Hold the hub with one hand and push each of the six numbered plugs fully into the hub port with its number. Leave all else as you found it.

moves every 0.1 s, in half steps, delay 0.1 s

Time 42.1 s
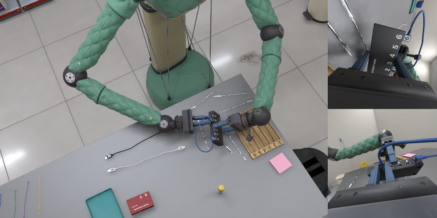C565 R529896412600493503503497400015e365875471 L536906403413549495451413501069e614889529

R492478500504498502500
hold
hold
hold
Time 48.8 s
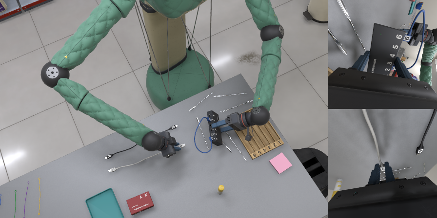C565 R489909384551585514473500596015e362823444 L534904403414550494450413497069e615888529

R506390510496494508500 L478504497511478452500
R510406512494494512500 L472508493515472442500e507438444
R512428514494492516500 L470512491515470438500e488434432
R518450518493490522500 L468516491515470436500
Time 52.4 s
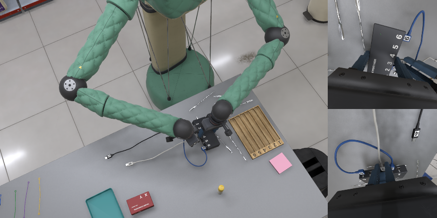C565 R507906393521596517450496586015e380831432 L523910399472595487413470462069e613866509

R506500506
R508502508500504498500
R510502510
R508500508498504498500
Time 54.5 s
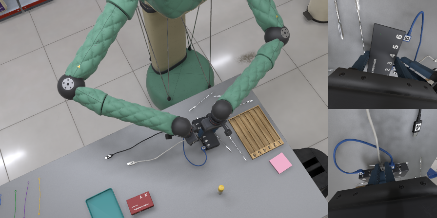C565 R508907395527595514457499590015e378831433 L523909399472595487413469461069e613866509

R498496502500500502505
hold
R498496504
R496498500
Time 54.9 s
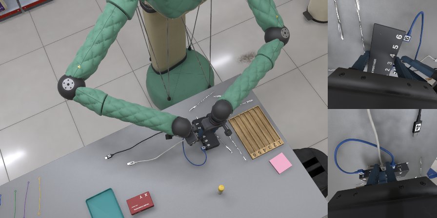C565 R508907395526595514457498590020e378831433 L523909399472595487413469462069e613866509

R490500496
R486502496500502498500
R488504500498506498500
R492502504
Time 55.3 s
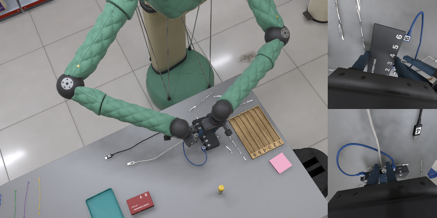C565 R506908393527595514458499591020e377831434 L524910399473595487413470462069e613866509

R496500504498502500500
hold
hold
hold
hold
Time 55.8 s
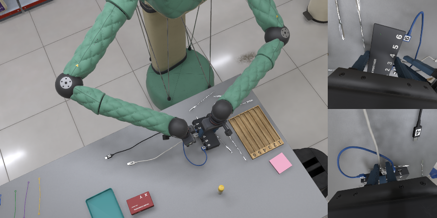C565 R505908394528595513459500591020e375830435 L524910399473595487413470462069e613866509

R500496504500500500480
hold
hold
hold
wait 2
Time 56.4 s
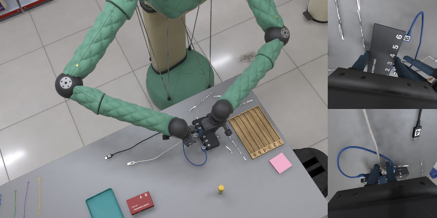C565 R505908394528595513459500591014e375830435 L523909399473595487413470462069e613866509

hold
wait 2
R502496504498502502500
R504496504498502504500
R508496506498500504500
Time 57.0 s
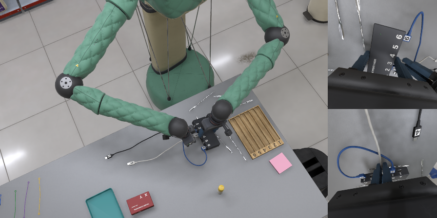C565 R505908394527595512460500592006e375830435 L524910399473595487413470461069e613866509

R512500510
R514502512500502498500
R516502512
R516502512
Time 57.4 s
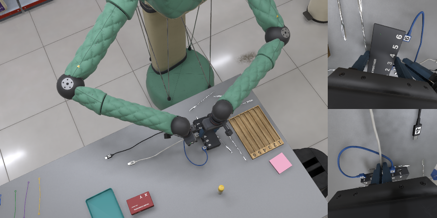C565 R507909394525596511460500592005e377831434 L525910399474596488412471461069e614866509

R518504514
R518506514504500490500
R514506512506500486500
R510504512506500488500
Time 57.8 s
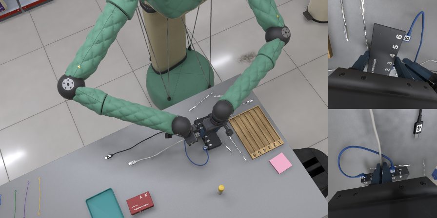C565 R508909394527596511461500592005e377832434 L526910400475596488412473461069e614865509

R508500510502500494500e510502494
R496492502498498502500e510496492
R486486496498498508500e508500494
R488488498498498506500
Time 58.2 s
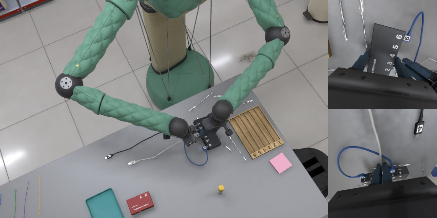C565 R507909394529595512461500592005e376830434 L525910399474596488412472462069e614866509

R494492500
hold
hold
R498496500500500500513
hold
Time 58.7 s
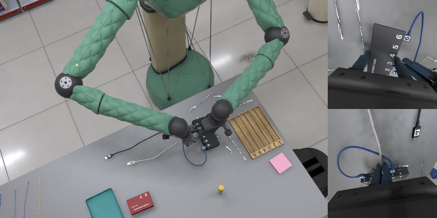C565 R505908394527596512460500592006e375829434 L523909399472595487413469462069e613866509

hold
hold
R500490502
R496480502
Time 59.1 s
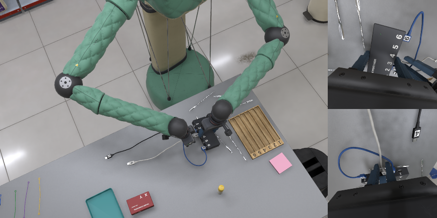C565 R505908393527595512460500592019e375829434 L523909399472595487413470462069e613866509

R488462498
R476442495
R454434485496492502500
R427438476492478506500
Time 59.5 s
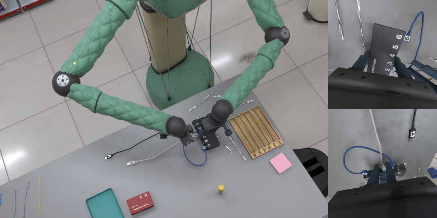C565 R502901392527596512460500592019e372826436 L524910399472595487413470462069e613866509

R413452470486458508500
R423476474482440512500
R436494479482428516500
R444502481484422518500
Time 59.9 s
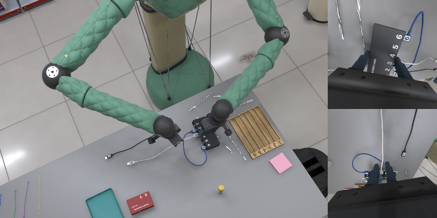C565 R486892386518598509435505576019e365819440 L523909399473595487413470461069e613866509

R450504483488424518500
R450506485490426518500
R450506487492424520500e510500492
R452508487497422522500e512502490
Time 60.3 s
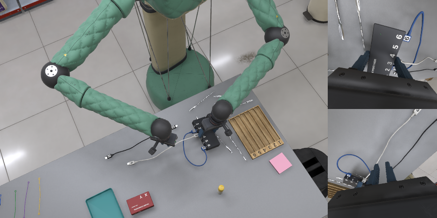C565 R474893382501600506404499528019e364818441 L524910399472595487413470462069e613866509

R454508487501422522500e516506488
R456512487502422522500
R456510487506424522500
R454512487511424524500
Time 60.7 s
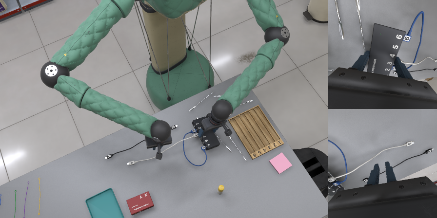C565 R463896378484599500406484471019e364817440 L523909399473595487413470462069e613866509

R456512489513428526500
R458512489515428526500
R456514489519428528500
R454516487523428527500
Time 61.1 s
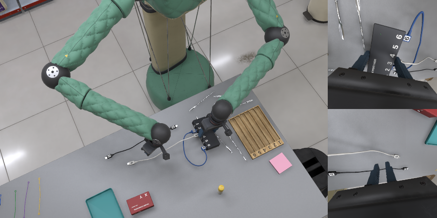C565 R454899375467594496440475424019e365817440 L523910399473595487413470462069e613866509

R454518487527430527500
R452520487529432529500
R454522487529438527500e520508486
R456522489525452523500
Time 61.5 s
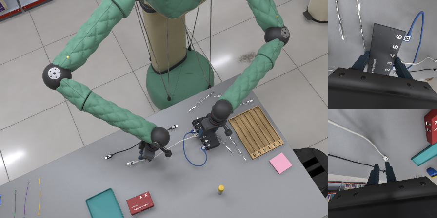C565 R443904371451587491492486401019e366819439 L524909399473595487413470462069e613866509

R464518491516466518500
R472516497508482508500
R482510498502494502500
R492504500
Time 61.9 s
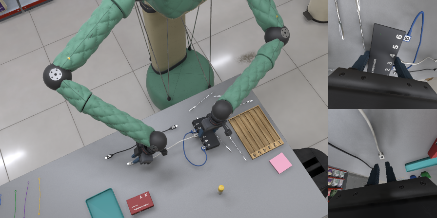C565 R435909369443581489519500402019e366818439 L523910399473595487413470462069e613866509

R498500502
hold
hold
hold
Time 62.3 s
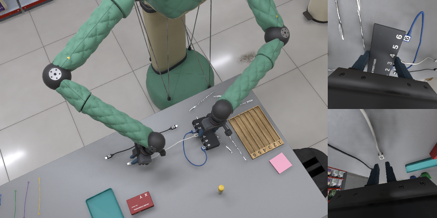C565 R434911369443581488520500402019e366819439 L524910399473595487413470462069e613866509

hold
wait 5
R504506504500498500507
R508520504500496500500
R508530504
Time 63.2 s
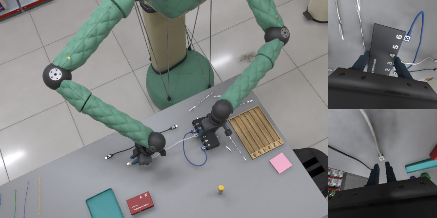C565 R434912369443581488521500402024e366819439 L523909399473595487413470462069e613866509

R506532504500498500500
R504526504
R502516504
R500508504
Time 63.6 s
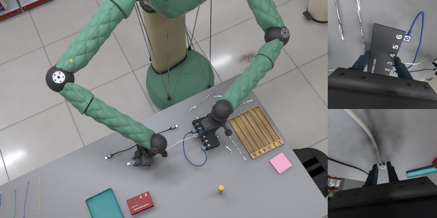C565 R435919369443581487522500402026e368822438 L523910399473595487413470462069e613866509

R500502504
hold
hold
R500498504500500500475
hold
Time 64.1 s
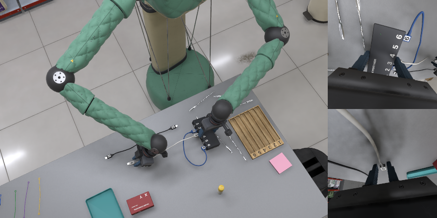C565 R435920369443581487522500402025e369822438 L524909399473595487413470462069e613866509

hold
hold
hold
hold
R506480502 L500492504
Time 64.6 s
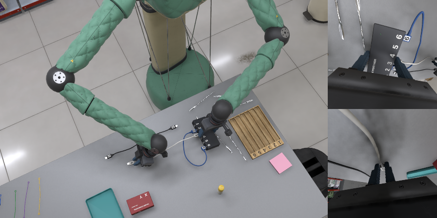C565 R436920369443581487522500402015e369822438 L523910399473595487413470462069e613866509

R514458504502500494500 L500490502498500502500
R536442505505500476500 L498482496494502514500
R556436505511500456500 L496474490491506526500
R570444508515500440500 L496474486489508534500
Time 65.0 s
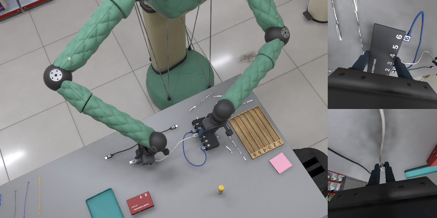C565 R441912369453588489522500403015e366820439 L523908398466593485415463463069e614867510

R578450506516500428500 L494478482487508540500
R580458506516500424500 L490484480485508542500
R580460506518500422500 L492488478485510540500
R578460506518500422500 L494490480487510538500
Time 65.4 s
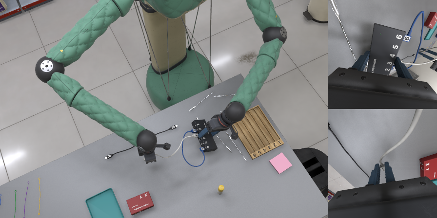C565 R457902370503600501523500403015e359814444 L521904394440577480427437474069e613875516

R582458506518500422500 L494490482487508538500
R582458508516502424500 L492492484487506536500
R582458508516502424500 L494494486489506532500
R584458508516500424500e518526486 L496494488491506528500
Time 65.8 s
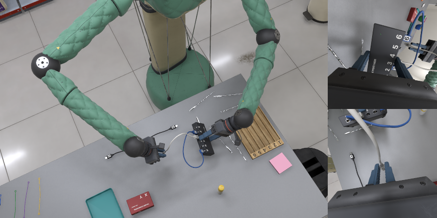C565 R475893371556582513523500403015e355812448 L520903389420556479446417485069e608884520

R584460506516500424500 L496496490493504522500
R592460506516502424500 L496496496494502514500
R596464508516502428500 L500498500498502508500
R594474508513500446500
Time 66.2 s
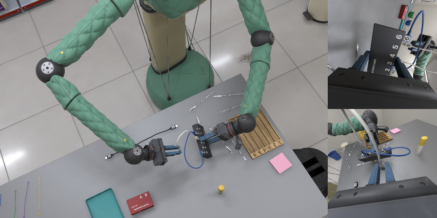C565 R494885372590539521523500403015e358818446 L519903387412543479458410490069e602889521

R580490508507500470500
R560498511504502486500
R538502511
R516502508 L498494504
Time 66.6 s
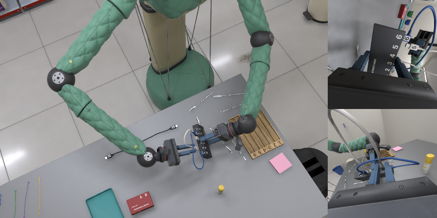C565 R509884373596518522522500402015e366830442 L519903386412543479459410490069e601889521

R508502506
hold
hold
hold
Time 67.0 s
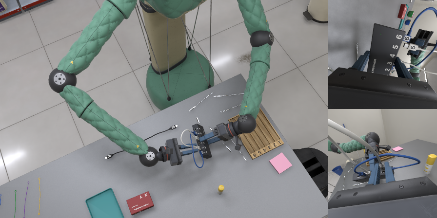C565 R510885373596518522522500402015e367831441 L519903387412543479458410490069e601889521

R500496504 L502494504
hold
hold
hold
L502496504
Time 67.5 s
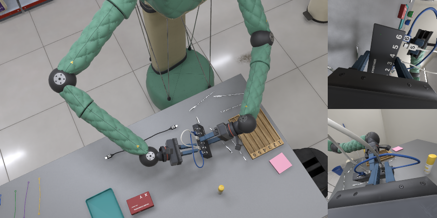C565 R510885373596518522522500402015e367831441 L519903387412543479458410490069e601889521

hold
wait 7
R504504510500500496500
R506512516502502494500
R506512514
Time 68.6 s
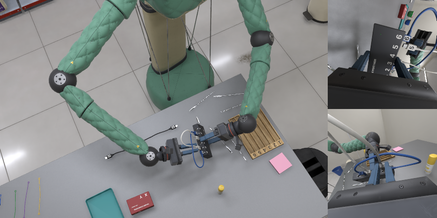C565 R511886374596517522522500402015e367832441 L519903387412543479458410490069e601889521

R504506508502500498500
R504502504
R504502504
R504504504
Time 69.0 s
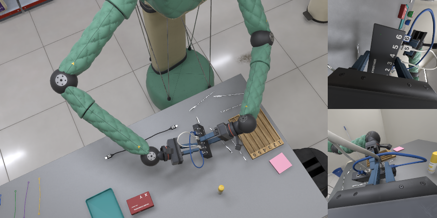C565 R512888375597515521521501402015e368834441 L519903387412543479458410490069e601889521

R506508504502500500500
hold
hold
hold
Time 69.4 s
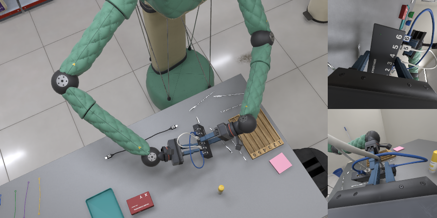C565 R512889375597514522522502402015e369835441 L519904387412544479458410489069e601889521

R506506504500498504500
R508512504500498506500
R512516504500500508500
R512520506500500508500
R512520506502500504500
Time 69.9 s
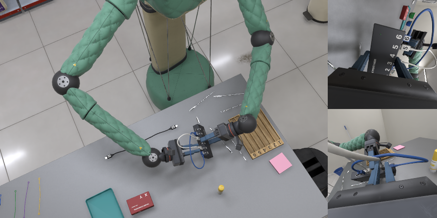C565 R513891375596516523523503403015e370836440 L520905387413544479457410487069e602889521

R510518506
R508512506500500502500
R506506508498500504500
R500490508496502504500
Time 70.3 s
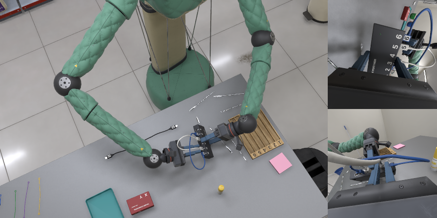C565 R514893375596516523523505403015e371837440 L520905387413545479457411486070e602889521

R492476508494502502500
R494478508
R498486506498500500500
L500498502
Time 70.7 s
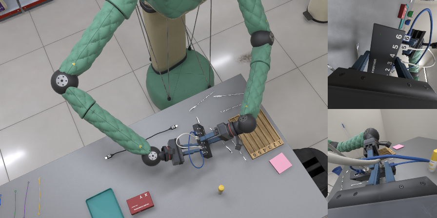C565 R513890375596518521521502402015e369834441 L519903387412543479459410490069e601889521

hold
R500494504500500498510
hold
R500494504
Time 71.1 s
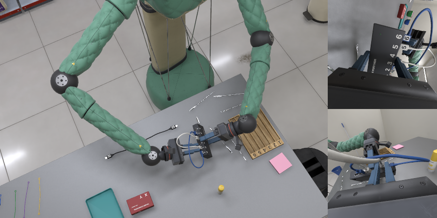C565 R513890375596519521521501402018e369834441 L519903387412542479459409491069e601890521

hold
R498496502
R490494500
R476492499e504496496
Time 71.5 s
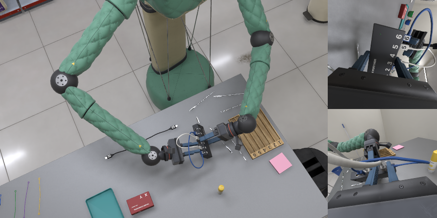C565 R512889375596518521521501402025e368834441 L519903387412543479458410490069e601889521

R456490495
R436488493
R410490494
R392494496498500504500
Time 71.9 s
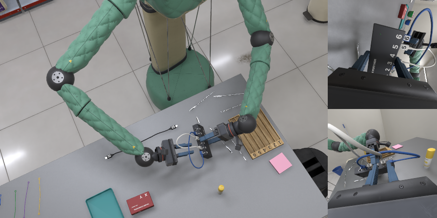C565 R503888374596518521521501402025e364830443 L519903387412543479458410490069e601889521

R382504501492500518500
R384510505487500532500
R386518509481502548500
R388524511477502561500
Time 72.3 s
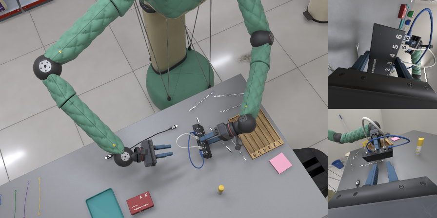C565 R479889373593531519521499402025e353817451 L519903387412543479458410490069e601889521

R392526510474500569500
R400526510476498569500
R408524508478498567500
R410522506478498569500 L502496502
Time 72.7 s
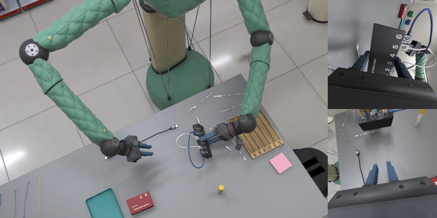C565 R456896375568572510523492403025e345802460 L519903387412543479458410490069e601889521

R414522508478496569500
R414520510480496570500
R414520510480496572500
R414518510482496572500 L500494504
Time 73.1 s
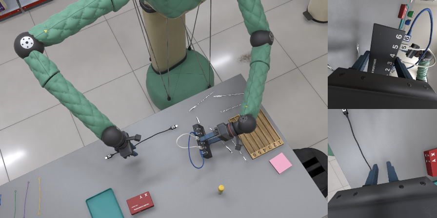C565 R436901376525597497530489405025e342796463 L519903387412543479458410490069e601889521

R414518510484496574500
R412518510484496574500
R422520510487496562500
R432520508491498550500
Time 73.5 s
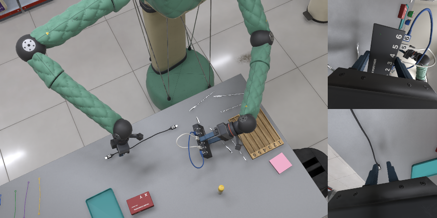C565 R417905378473595484537495407025e344799461 L519903387412543479458410490069e601889521

R452518507497500530500
R472514507498500512500
R486508504500500504500
hold
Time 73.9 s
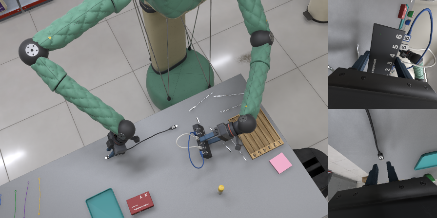C565 R406910378452585480538500408025e345802460 L519903387412543479458410490069e601889521

R500498502
hold
hold
hold
